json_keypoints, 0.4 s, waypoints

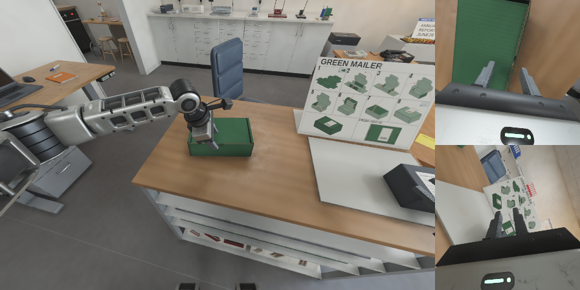R 284 -468 1013, 99 17 -1, 5 -22 97, 24. L 501 11 951, 26 -31 -91, -96 -2 -27, 54. Base. Head 0 47. Camera 120 0 1326, 68 0 -73, 0 -100 0
{"right": {"points": [166.3, -488.2, 1014.3, 283.4, -462.9, 991.4, 285.6, -472.5, 1034.3]}, "left": {"points": [469.6, 48.6, 1060.8, 465.3, 10.5, 941.2, 536.4, 12.1, 961.0]}, "base": [0.0, 0.0, 0.000], "head": [0.001, 0.819]}

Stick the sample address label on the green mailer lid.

{"right": {"points": [117.8, -580.7, 972.1, 235.1, -555.3, 950.4, 235.7, -558.8, 994.2]}, "left": {"points": [557.6, 67.9, 1110.3, 572.6, 21.8, 1000.1, 590.9, 29.8, 1001.0]}, "head": [0.000, 0.817]}
